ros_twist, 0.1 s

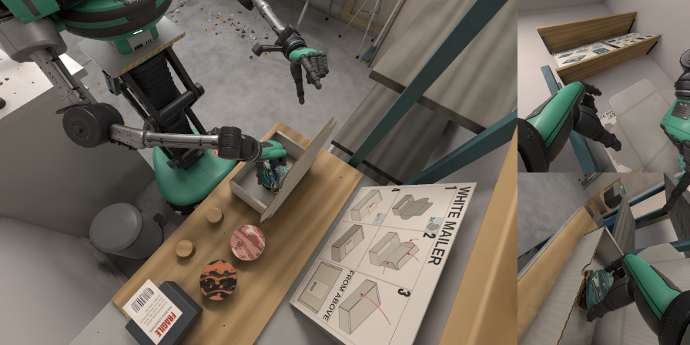R 588 1 66, 39 -3 -92, 6 100 0, 64, tips 15 -10 124, 15 94 127, 6 45 63, -10 43 56, -22 41 51. L 566 142 262, 75 -50 -44, -37 24 -90, 72, tips 15 12 123, 15 -105 124, 6 -44 74, -10 -40 66, -21 -39 60. Base. Camera 752 -286 715, -26 34 -90, 75 66 4

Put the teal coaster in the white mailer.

right_twist: {linear: {x: 0.000, y: 0.002, z: -0.087}, angular: {x: 0.00, y: 0.00, z: 0.00}}
right_gripper: {position: 0.049}
right_thumb: {thumb_x: -0.001, thumb_y: 0.010, thumb_z: 0.000}
right_index: {index_x: -0.001, index_y: 0.012, index_z: 0.002}
right_middle: {middle_x: 0.000, middle_y: 0.000, middle_z: 0.000}
right_ring: {ring_x: 0.000, ring_y: 0.000, ring_z: 0.000}
right_little: {little_x: 0.000, little_y: 0.000, little_z: 0.000}
left_twist: {linear: {x: 0.000, y: 0.000, z: 0.000}, angular: {x: 0.00, y: 0.00, z: 0.00}}
left_gripper: {position: 0.072}
left_thumb: {thumb_x: 0.000, thumb_y: 0.000, thumb_z: 0.000}
left_index: {index_x: 0.000, index_y: 0.000, index_z: 0.000}
left_middle: {middle_x: 0.000, middle_y: 0.000, middle_z: 0.000}
left_ring: {ring_x: 0.000, ring_y: 0.000, ring_z: 0.000}
left_little: {little_x: 0.000, little_y: 0.000, little_z: 0.000}
cmd_vel: {linear: {x: 0.000, y: 0.000}, angular: {z: 0.00}}
